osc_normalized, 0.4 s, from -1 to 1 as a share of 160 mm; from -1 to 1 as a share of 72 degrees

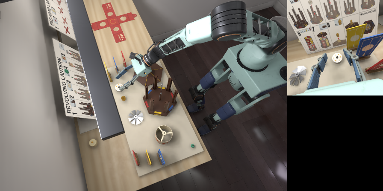R 674 -171 80, 81 0 -59, 0 -100 0, 66. Base. Camera 692 307 893, -12 -40 -91, -94 34 -3

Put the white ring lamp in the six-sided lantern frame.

[0.007, -0.003, -0.010, 0.000, 0.000, 0.000, 0.04, 0.000, 0.000, 0.000]
